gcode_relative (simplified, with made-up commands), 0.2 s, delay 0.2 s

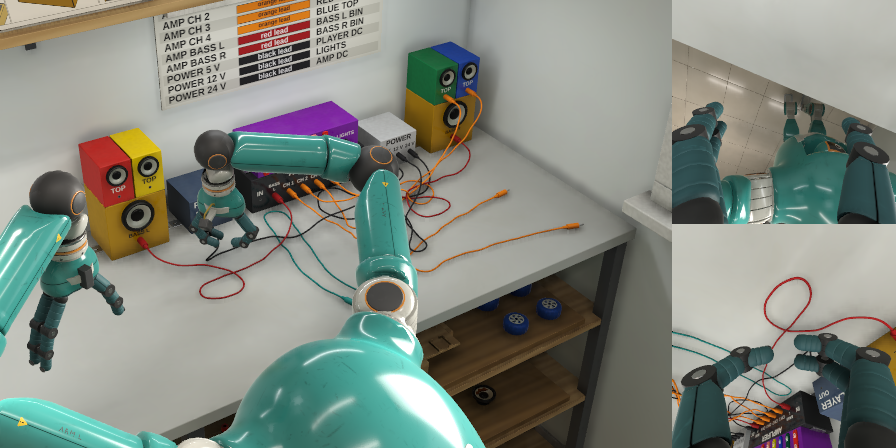R 509 -297 98, 7 -16 -98, 93 36 1, 19, tips 0 -19 130, 12 18 131, -12 17 131. L 372 167 258, 0 0 -100, 0 -100 0, 126, tips 0 75 145, 12 -74 147, -12 -74 147. Base. Camera -604 873 1231, 49 -67 -56, -80 -60 2

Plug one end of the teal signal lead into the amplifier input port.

T1 G91 G1 X-34.3 Y-19.2 Z-3.1 A0.1 B0.2 C-16.9 S19.7
